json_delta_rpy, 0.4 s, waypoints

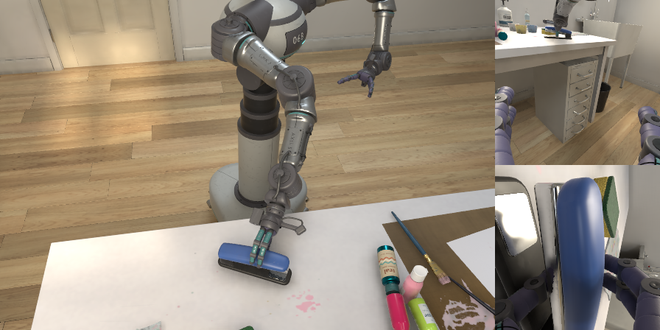R 383 -567 792, 22 -87 -44, 11 -42 90, 30, tips 0 -20 95, 8 21 97, -8 21 97. L 276 99 801, -1 -100 -7, -100 1 1, 83, tips 0 50 96, 8 -49 97, -8 -49 97. Camera 617 -933 1455, -42 59 -69, 81 59 1

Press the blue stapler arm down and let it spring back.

{"right": {"position": {"x": 0.0, "y": -0.2, "z": 0.3}, "rotation": {"roll": 0.0, "pitch": 0.1, "yaw": 0.1}, "grip": 0.48, "thumb": {"thumb_x": 0.0, "thumb_y": -6.2, "thumb_z": 0.4}, "index": {"index_x": 0.0, "index_y": 5.2, "index_z": -0.4}, "middle": {"middle_x": 0.0, "middle_y": 5.5, "middle_z": -0.5}}, "left": {"position": {"x": -0.2, "y": -0.1, "z": 0.1}}}
